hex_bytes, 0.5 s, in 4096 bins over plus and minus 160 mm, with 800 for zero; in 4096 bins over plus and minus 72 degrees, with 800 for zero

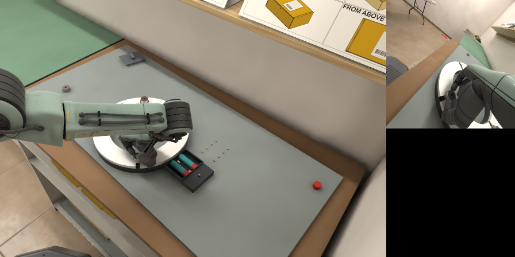R -120 703 552, 1 100 1, -76 0 65, 15, tips 23 32 129, 23 80 130, 8 53 89, -14 48 79. Base. Camera 1510, 4 72 69, 100 -5 0

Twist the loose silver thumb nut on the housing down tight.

7F98037F87FF7F67B8DEA80180C800800800800800800800800800800800800800
